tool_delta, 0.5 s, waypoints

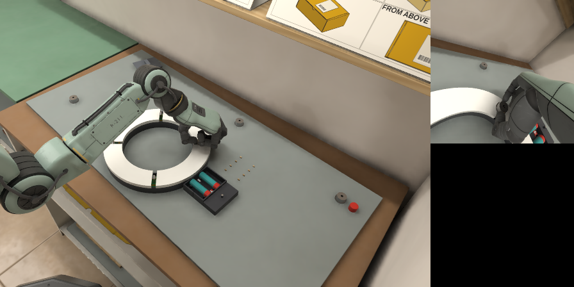R -1 703 675, 0 100 0, 100 0 7, 15, tips 22 32 129, 23 80 130, 8 52 89, -13 49 79. Base. Camera 1510, 4 72 69, 100 -5 0

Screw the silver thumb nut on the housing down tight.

R501501500499500424499t500499500i499500500m500500500r500500500 B500500500
